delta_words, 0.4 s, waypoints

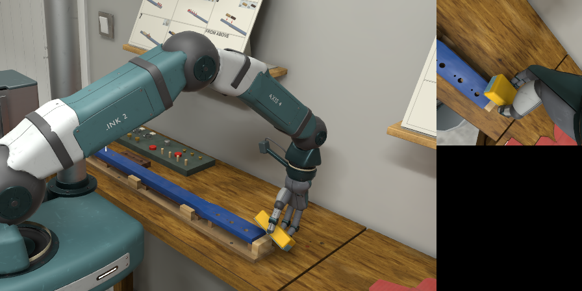R 160 621 983, -46 74 -48, 49 67 56, 43, tips 13 19 124, 21 75 125, 5 79 125. Base. Camera 1547, 2 39 92, 100 -5 0

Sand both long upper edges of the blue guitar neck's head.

R left 12 down 3 away 5 ccw 1 close 15t502533490i499477494m499488497 B500500499
